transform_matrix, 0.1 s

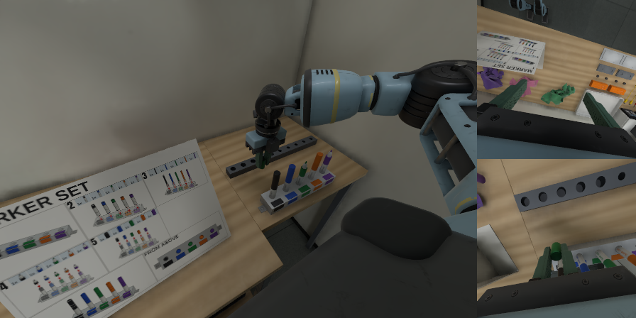R 506 -328 123, 1 0 -100, -4 -100 -1, 19. L 465 374 490, 0 0 -100, 0 100 0, 110. Base. Head -31 42. Camera 183 -43 525, 63 -38 -67, -51 -86 0
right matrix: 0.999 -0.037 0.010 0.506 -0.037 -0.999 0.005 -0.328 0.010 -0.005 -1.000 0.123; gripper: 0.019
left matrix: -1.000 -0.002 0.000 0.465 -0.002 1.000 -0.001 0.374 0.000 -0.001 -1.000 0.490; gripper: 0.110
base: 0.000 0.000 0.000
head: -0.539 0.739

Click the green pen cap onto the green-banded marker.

right matrix: 0.999 -0.037 0.007 0.481 -0.037 -0.999 0.002 -0.371 0.007 -0.003 -1.000 0.144; gripper: 0.000
left matrix: -1.000 -0.002 0.000 0.464 -0.002 1.000 0.000 0.374 0.000 0.000 -1.000 0.490
